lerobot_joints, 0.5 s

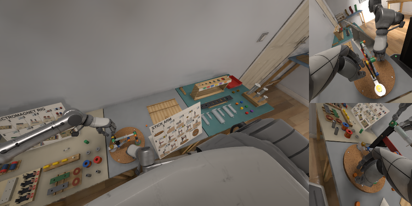R joints 3 21 -75 106 -18 -59 48, 322 38 59, 0 0 -100, 80 60 0, 23, tips 15 30 134, 25 69 135, 7 69 135, -11 43 71. L joints 47 54 -69 113 94 -53 -35, 467 130 214, -21 1 -98, 6 100 0, 11, tips 16 -37 134, 25 -64 136, 7 -64 135, -11 -65 131. Torso joints 945. Base. Head -24 52. Camera 123 -29 856, 56 -25 -79, -41 -91 0
{"right_j1.pos": 3.3, "right_j2.pos": 20.7, "right_j3.pos": -74.9, "right_j4.pos": 105.8, "right_j5.pos": -18.4, "right_j6.pos": -59.0, "right_j7.pos": 47.8, "right_grip.pos": 22, "right_thumb_x.pos": 15.2, "right_thumb_y.pos": 30.0, "right_thumb_z.pos": 134.0, "right_index_x.pos": 25.3, "right_index_y.pos": 69.4, "right_index_z.pos": 135.3, "right_middle_x.pos": 6.7, "right_middle_y.pos": 68.6, "right_middle_z.pos": 135.0, "right_ring_x.pos": -10.7, "right_ring_y.pos": 43.5, "right_ring_z.pos": 71.3, "left_j1.pos": 46.9, "left_j2.pos": 53.7, "left_j3.pos": -68.9, "left_j4.pos": 112.7, "left_j5.pos": 93.7, "left_j6.pos": -53.3, "left_j7.pos": -34.7, "left_grip.pos": 10, "left_thumb_x.pos": 16.3, "left_thumb_y.pos": -37.2, "left_thumb_z.pos": 134.3, "left_index_x.pos": 24.9, "left_index_y.pos": -64.1, "left_index_z.pos": 135.7, "left_middle_x.pos": 6.7, "left_middle_y.pos": -64.1, "left_middle_z.pos": 135.3, "left_ring_x.pos": -11.2, "left_ring_y.pos": -64.8, "left_ring_z.pos": 131.4, "t1.pos": 944.9, "forward.pos": 0.0, "left.pos": 0.0, "turn_left.pos": 0.0, "pan.pos": -24.1, "tilt.pos": 52.0}

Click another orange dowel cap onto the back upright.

{"right_j1.pos": 2.8, "right_j2.pos": 20.1, "right_j3.pos": -74.6, "right_j4.pos": 101.8, "right_j5.pos": -19.4, "right_j6.pos": -55.5, "right_j7.pos": 48.6, "right_grip.pos": 18, "right_thumb_x.pos": 15.7, "right_thumb_y.pos": 32.7, "right_thumb_z.pos": 133.9, "right_index_x.pos": 25.4, "right_index_y.pos": 69.1, "right_index_z.pos": 135.4, "right_middle_x.pos": 6.7, "right_middle_y.pos": 68.4, "right_middle_z.pos": 135.1, "right_ring_x.pos": -10.7, "right_ring_y.pos": 43.9, "right_ring_z.pos": 71.9, "left_j1.pos": 46.9, "left_j2.pos": 53.7, "left_j3.pos": -68.9, "left_j4.pos": 112.7, "left_j5.pos": 93.7, "left_j6.pos": -53.3, "left_j7.pos": -34.7, "left_grip.pos": 11, "left_thumb_x.pos": 16.7, "left_thumb_y.pos": -37.1, "left_thumb_z.pos": 134.3, "left_index_x.pos": 24.9, "left_index_y.pos": -64.0, "left_index_z.pos": 135.7, "left_middle_x.pos": 6.9, "left_middle_y.pos": -64.2, "left_middle_z.pos": 135.0, "left_ring_x.pos": -11.2, "left_ring_y.pos": -65.2, "left_ring_z.pos": 131.4, "t1.pos": 944.9, "forward.pos": 0.1, "left.pos": -0.1, "turn_left.pos": 0.0, "pan.pos": -24.1, "tilt.pos": 52.0}
